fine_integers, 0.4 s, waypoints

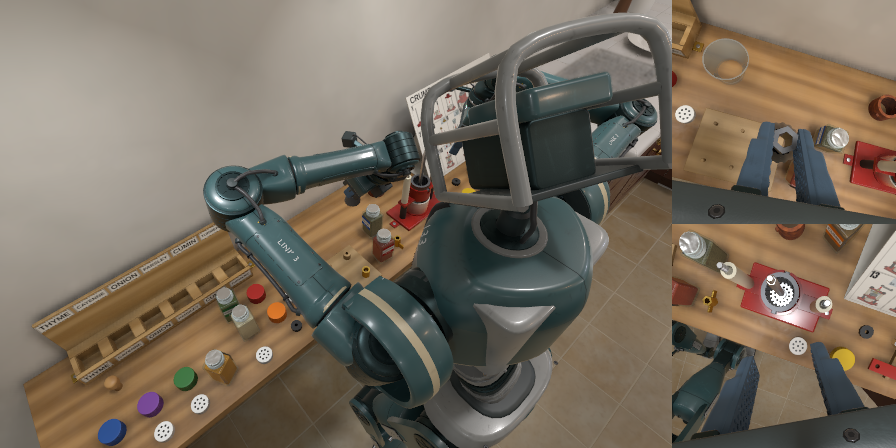R 346 -344 276, 21 14 -97, 53 -85 0, 45. L 383 -19 295, 57 4 -82, 6 -100 -1, 18. Base. Camera -89 395 905, 52 -39 -76, -64 -77 -4
34559,-34367,27560,-29255,-8412,-3789,4467,38314,-1879,29477,-29753,-921,-9271,1774,0,0,0

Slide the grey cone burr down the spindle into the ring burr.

34508,-34336,27572,-29245,-8412,-3798,4467,36452,-12606,30786,-29996,36,-9438,1080,0,-121,0
